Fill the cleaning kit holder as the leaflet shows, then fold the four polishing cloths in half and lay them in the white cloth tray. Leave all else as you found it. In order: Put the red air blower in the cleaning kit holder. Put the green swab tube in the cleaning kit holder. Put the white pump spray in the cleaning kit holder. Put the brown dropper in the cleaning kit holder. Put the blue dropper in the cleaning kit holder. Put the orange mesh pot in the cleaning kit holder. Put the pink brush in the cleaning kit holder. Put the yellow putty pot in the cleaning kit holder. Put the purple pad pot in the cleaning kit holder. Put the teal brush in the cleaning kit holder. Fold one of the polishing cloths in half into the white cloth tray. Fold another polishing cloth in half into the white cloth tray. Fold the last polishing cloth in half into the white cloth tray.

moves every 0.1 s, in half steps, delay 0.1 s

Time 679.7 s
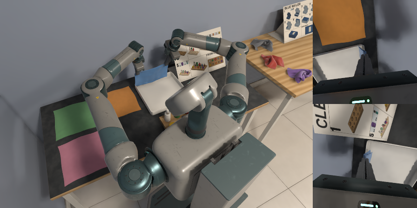C548 R511707533476592531539539416003e608659488 L464707511491592538461462584002e430649409

R510496537506500502500 L510496535506498502500
R507496526 L507498526
R505498516 L505498516504500502500
hold
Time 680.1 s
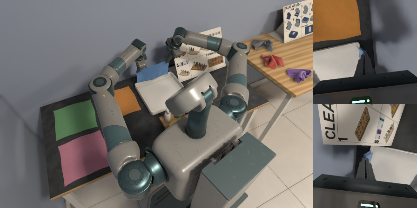C548 R513707540475591533539541418003e609660488 L466707517490591541461459582002e436650412

hold
hold
hold
hold
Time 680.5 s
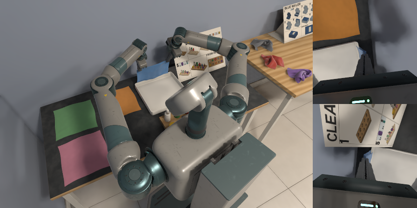C548 R514707541475591534539542418003e609660488 L466707519490590541461458582002e438650413

hold
R498496496 L498498496
L496496494
hold
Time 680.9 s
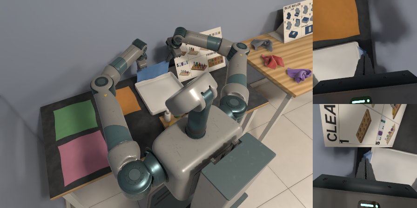C548 R514707541475591534539542418003e609660488 L466707519490590542461458582002e438650413

R498496496
R498496496
hold
hold
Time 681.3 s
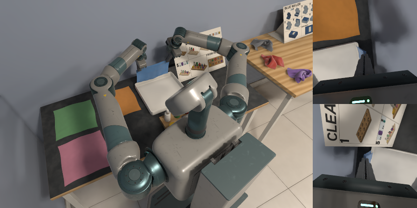C548 R513707541475591534539542418003e609660488 L466707518490590542461458582002e437650413

hold
hold
hold
hold
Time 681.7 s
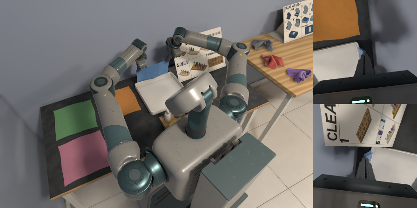C548 R513707541475591534539542418003e609660488 L466707518490590541461458582002e437650413

R502500496 L504500494
R506502492 L506504492
R509508489 L509508489
R513512485 L513514487
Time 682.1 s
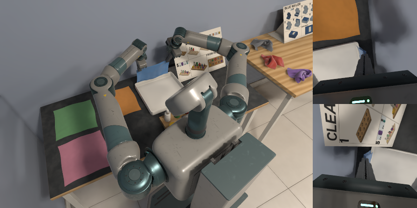C548 R513708541475591534539542418003e609660488 L466707518490590542461458582002e437650413

R513520485e516504495 L513520485
R513528487 L511528485
R509534489 L507534488
R505538490 L505538490
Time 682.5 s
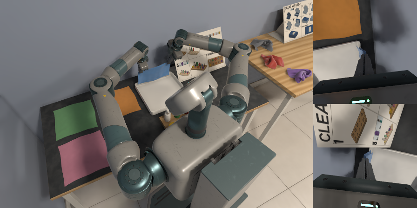C548 R515711539475591534539542418003e612660487 L468710517489590542461458582002e436651412

R503536488 L505538488
R505534486 L505536486
R509530479502500502500 L509532479502500500500
R511528475 L511528473
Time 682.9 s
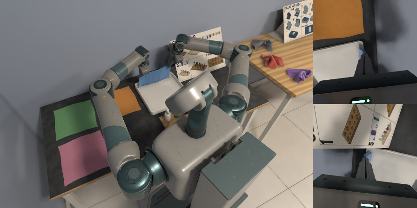C548 R516717538475591534539542418003e613662486 L469717515490590542461458582002e435654412

R514526469504500502500 L512524469
R512524467 L512522467502500502500
R514522467502500502500 L514524467502500502500
R514522467502500502500 L514524467
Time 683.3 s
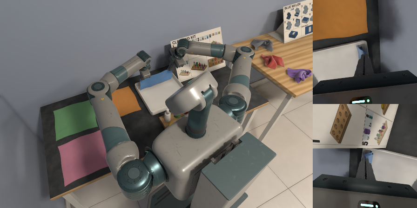C548 R518721534474590536538543419003e617664485 L471721511489590543461457581002e432656411

R514522467 L514524467502500500500
R514522467502498502500 L514522465502500500500
R514524467 L514522467504500502500
R514524469502500502500 L514522467
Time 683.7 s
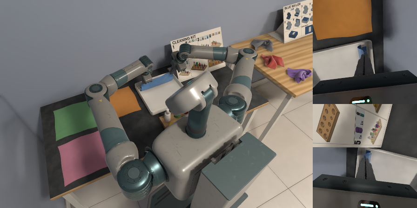C548 R520725529473589536538545419003e621666483 L473725507489589544461456581002e429658409

R512524467504500502500 L512524469
R514524469 L512526469502500500500
R512524469 L512526469502500500500
R512524471 L514526469
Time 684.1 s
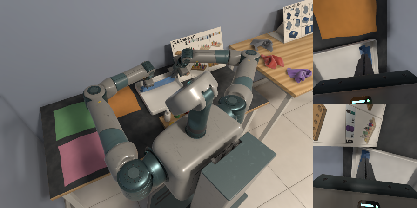C548 R523730525472588538538546420003e625668481 L475730502488588545462454580002e427660408

R512526471502500500500 L512528469502500502500
R512528471 L512528471502500502500
R512528471504500502500 L510528471504500502500
R510528471 L511528473
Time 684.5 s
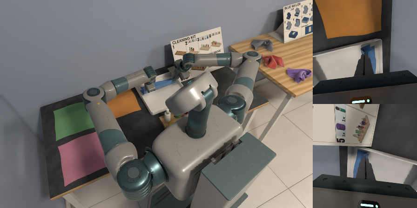C548 R525734520472588539538547420003e627669479 L478734498488588546462453580002e426662408

R511530473 L511528473
R511528473502500502500 L511530473502500502500
R511528475 L511528475
R511524477502500502500 L511524477502500502500
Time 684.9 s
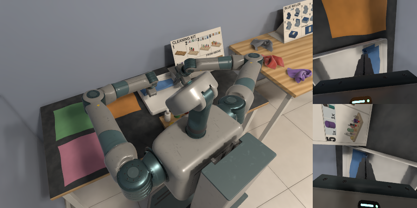C548 R526739516471587540537549421003e629671478 L479739494487587547462451579002e424665407

R507518482 L509516481
R505512486502500500500 L505512486502500500500
hold
hold
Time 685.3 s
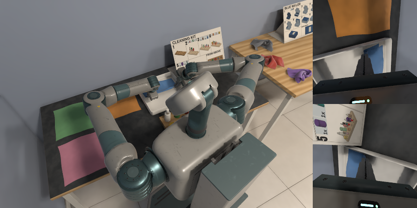C548 R528743514471587541537549421003e631672477 L481742491486587548463450578002e424668407

hold
hold
R500498496 L502498496
R502500494502500502500 L502500492502500500500
R503500490 L503500490502500502500
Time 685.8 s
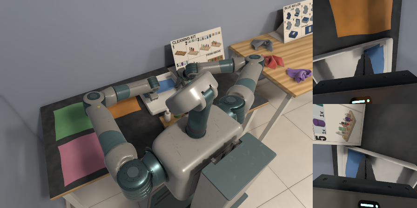C548 R528743513471587541537550422003e631672477 L481743491486586548463450578002e424668406

R505500486504500502500 L505502486504500502500
R507500484504500502500 L505500486504500502500
R507502484504500502500 L507502484504500502500
R505500488 L505500486504500502500
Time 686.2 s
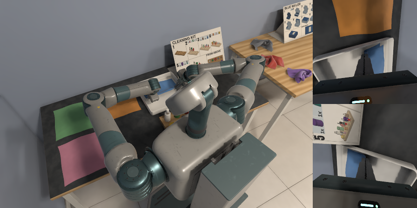C548 R529744511470585542537551422003e632672476 L482744489486585550463449577002e424668406

R503500490 L503500488
R504498494502500500500
R502498494
hold
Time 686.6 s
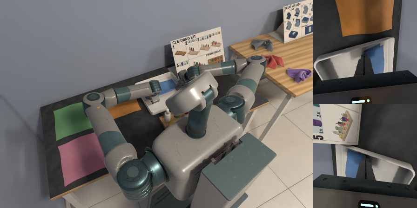C548 R530744510470585543536552423003e633673475 L482744488485585551463447577002e423669406

hold
hold
R500498498500500500515 L500498498500500500514
R500498498500500500510 L500498498500500500510
R500496498 L500496496
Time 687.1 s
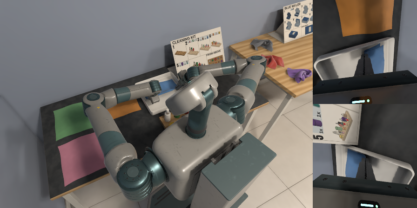C548 R530744510470585544537553423011e634673475 L482744488485585551463447577011e423669406

hold
R500496498500500500506 L500496496500500500506
R500496496
R502496494500500500504 L500494496500500500504
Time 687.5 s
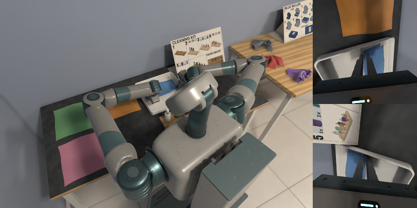C548 R530744510470585544537553423018e634673475 L482744487485585551463447577018e423669406

R502494494 L502494496
R502494494 L502494494
R502488492 L504488494
R503482490500500500506e504488500 L503484490502500500506
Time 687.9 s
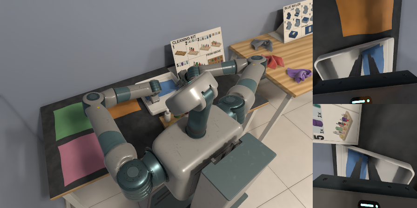C548 R530743510470585543537552423022e634672475 L482743487485585551463448577022e423669406

R505472484 L505474484
R509464479500500500506 L509464477500500500506
R511456473 L511454473500500500500
R512450471500500500508 L512450471500500500508
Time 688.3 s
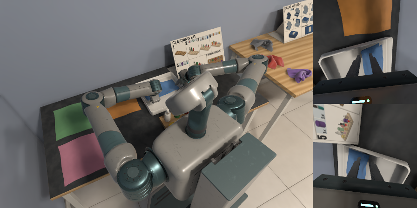C548 R531740508470585543536552423034e635670474 L483740485485585551464447577034e423667406

R512450469 L512450471
R510452471500500500508 L512452471500500500508
R509460477 L509460477
R507470484 L507470482
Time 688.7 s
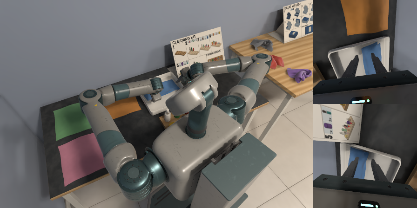C548 R533733504469585543536553423050e638668473 L485733481485585551464447577050e422662405

R505482490
hold
hold
hold
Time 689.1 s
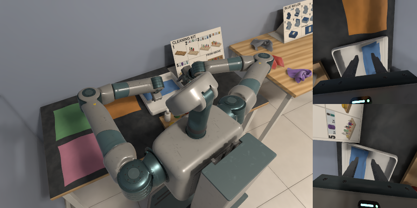C548 R534729502470585543536552423050e639667472 L486729479485585551463447577050e422660405

R500488496 L500488496498500500500
R500478496498500498500 L502478496496500498500
R502460494494500496500 L502460494494500496500
R502444494490500495500 L500444492490500495500e500458498
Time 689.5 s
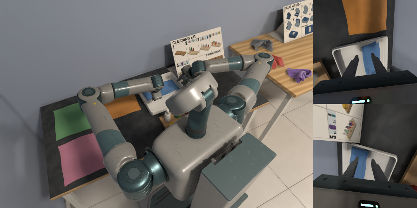C548 R534728502470585543537552423050e639666472 L486728479486585550463448577050e422659405

R502428492486500493500 L497428490486500493500
R499418488483500491500 L495418486484500493500
R493416484483500491500 L489416483483500491500
R487420479484500493500 L485422477484500493500
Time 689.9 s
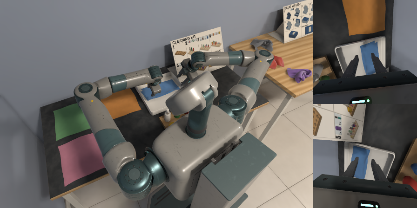C548 R534717501473589536538544419050e637663474 L486717478489589544462456581050e421652404

R480436473486500493500 L476436473486500493500
R474452467490500495500 L470454468490500495500
R466472464492500494500e450484529 L464472462492500496500
R458486458e450484529 L460486458494500496500
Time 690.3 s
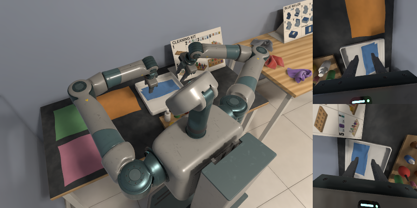C548 R531707497476593529540537416050e631660477 L482707474492593537460463584050e418645402

R451494453496500496500e440492533 L451492455
R445496449496500496500e432494534 L445498449494500498500e466500472
R441496443494500498500e422496534 L439498443494500498500
R437500439494500496500e412492535 L434500438494500498500
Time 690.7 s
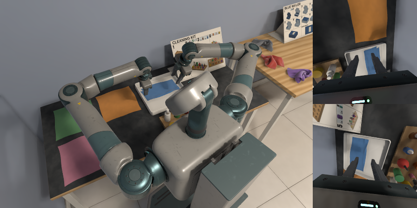C548 R523706490478594527540534415050e622658482 L475706467493594534460466585050e411645396

R430498434494500496500 L428498432494500496500
R424498430494500496500 L424498428494500496500
R420496424494500496500 L420498426492500496500
R415498421494500496500 L418498422492500496500e433502420
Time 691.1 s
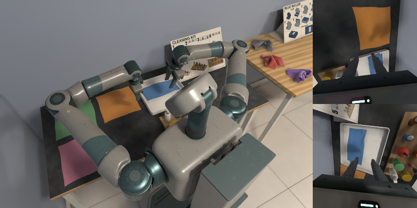C548 R510706479480595523541530414050e603656489 L462706456495595531459470586050e398646383

R413500419492500496500 L415500419492500496500e433502412
R409500415492500496500 L411500415492500496500
R407500411492500496500 L407500411492498496500
R405500409492500496500 L405500411490498497500
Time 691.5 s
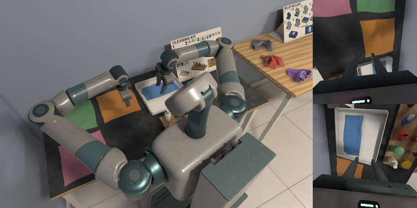C548 R496707466482596519541525412050e582654493 L448707443497596527459474587050e387646368

R403498409492500496500 L403498409490500497500
R401498407492500496500 L401500407490500497500
R401498405492500496500 L401500407490500497500
R401498405492500496500 L401500405490500497500e459508376
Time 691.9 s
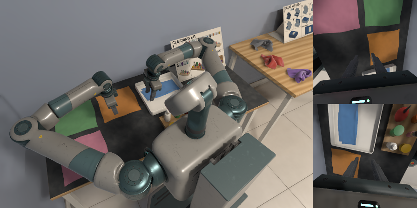C548 R483707454484598516542521412050e564653493 L434707431499597523458479588050e380648355

R401498407492500496500 L401498407492500498500
R401500407492500496500 L401498407492500498500
R403500407492500496500 L403498409490500497500
R405500409492500496500e379494449 L403498409490500497500
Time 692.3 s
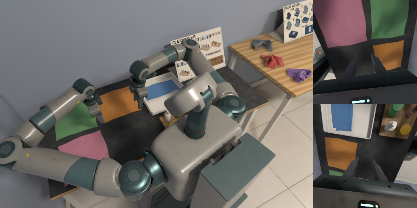C548 R466707440487599511542516411050e541652488 L418707416500598518458483589050e374649335

R407498411492500498500 L405498411490500497500
R407498415492498498500 L409498413492500498500
R411498417492498498500 L413498417492500498500
R413498419492500498500 L415498419492498498500
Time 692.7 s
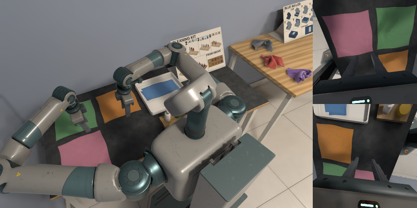C548 R451707426489599507543511410050e522651479 L403707403502599514458489590050e372652317

R418500422492500498500 L418500422492500498500e506502420
R422500426494500498500 L422498426492500498500e506504430
R426498430494500498500 L426498430492500498500e507506440
R430498434494500498500 L430498434492500498500e507508448
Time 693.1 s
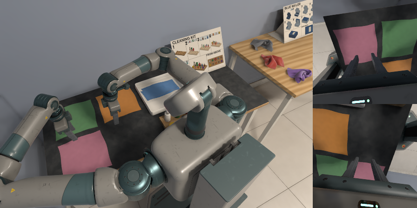C548 R437707414491600503543506410050e508651469 L389707391504599510457493590050e372653303

R436498437494500498500 L435500440494500498500e507508454
R441500443 L441498443494500498500e508506460
R447498449496500500500 L447496449e508502463
R453498455496500500500 L453498453494498498500
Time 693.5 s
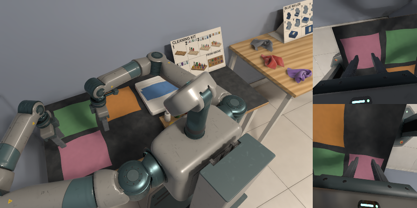C548 R426707403493600500543503410050e495651457 L377707380506600506457497590050e374654292

R460498460496500500500 L458496458
R464498464 L464498466
R470498470498500500500 L470498472496500500500
R477498475498500500500 L477498475
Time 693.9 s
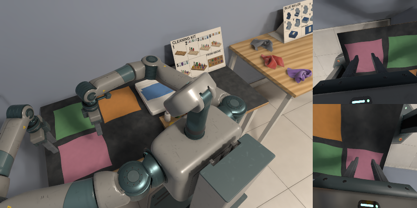C548 R419707397494600498543501410050e490652451 L371707374506600504457499590050e375654288

R485498483 L485498483
R491498488 L491498488
R496498494
hold
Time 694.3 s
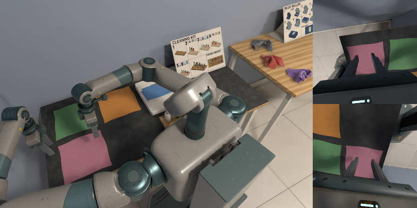C548 R417707395494600497543500410050e488652449 L368707372506600503457500590050e375655287

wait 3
L502496500
R504498500
R506498502
hold
R506498502
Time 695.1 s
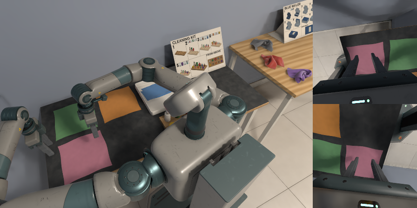C548 R417707395494600497543500410050e488652449 L368707372506600503457500590050e375655287

hold
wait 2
R504504500 L504504500
R504510500 L504510500
R504524502 L504524500
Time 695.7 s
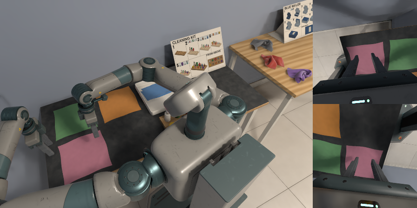C548 R417708395494600497543500410050e488652449 L368707372506600503457500590050e375655287

R502536502500500498500 L504536502
R502552502 L504552502
R502564502 L504564502498500502500
R504574504 L504574502
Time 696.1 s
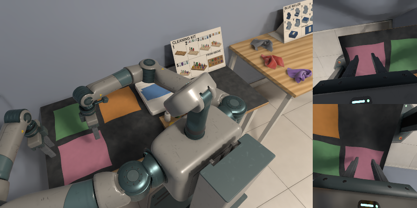C548 R417713396494600497543500410050e488655449 L368712372506600503457500590050e375656287

R504582504502500498500 L504580504
R504586506 L504584506500500504500
R504588504 L506586504
R504584504 L506584504
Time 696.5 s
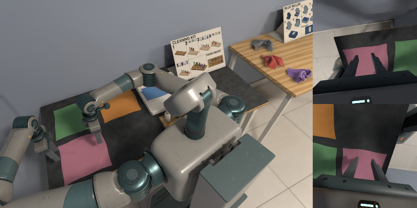C548 R417725396496600498543500410050e488662449 L368725373505600502457501590050e375660287

R504578504500498498500 L506578504500500502500e497518512
R504568504 L504568504
R504558502 L504558502
R504544502502500500500 L504544500500498502500
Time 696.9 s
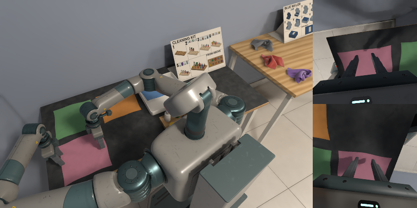C548 R417738397497600498543499410050e488670449 L369738373504600502457500590050e375663288

R502534500 L504532500
R502524500 L504524500
R502518500 L504516502
R502514500 L502514502
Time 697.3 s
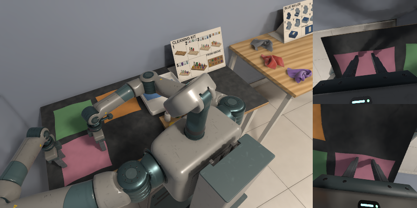C548 R417745397497600498543500410050e488673448 L369745373504600501456500590050e375665289

R502512500 L502512500
R502510498 L502510498
R502506498 L504506498
L504502500
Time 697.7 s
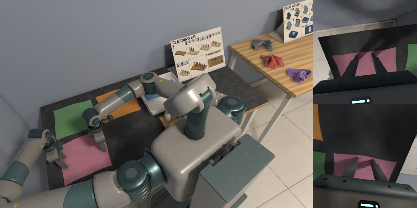C548 R417747397497600499543500410050e488675448 L369747374503600502456500590050e375666289

R502502500
hold
hold
R502502500500500500495 L504502500500500500495
hold
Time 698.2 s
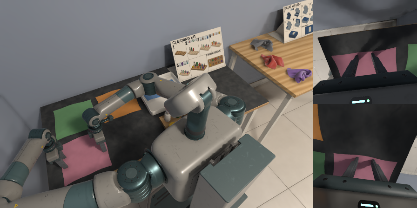C548 R417747397497600499543500410048e488675448 L369747374503600502456500590049e375666289

hold
hold
R502502500498500500495 L502500500500500500495
hold
hold
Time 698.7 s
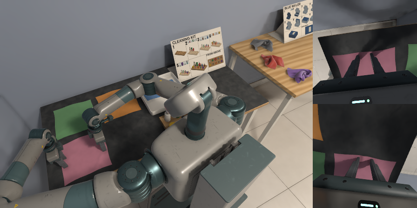C548 R417747397497600499543500410041e488675448 L369747374503600501456500590041e375666289

hold
R502502498500500500496 L502500500500500500496
hold
hold
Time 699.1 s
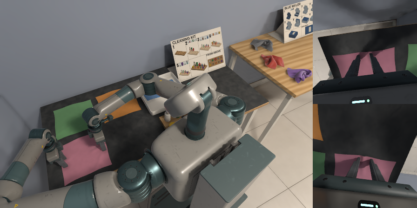C548 R417747397497600498543500410037e488675448 L369747374503600501456500590037e375666289

hold
R502502498498500502496 L502502500500500500496
hold
hold
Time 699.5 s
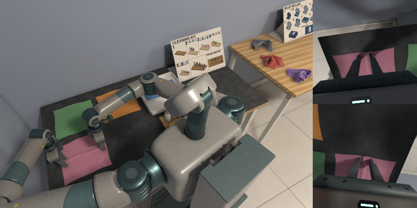C548 R417747397497600499543500410034e488675448 L369747374503600501456500590034e375666289

R502502498500500500500
hold
R502502498500500500495 L504500500500502498495
hold
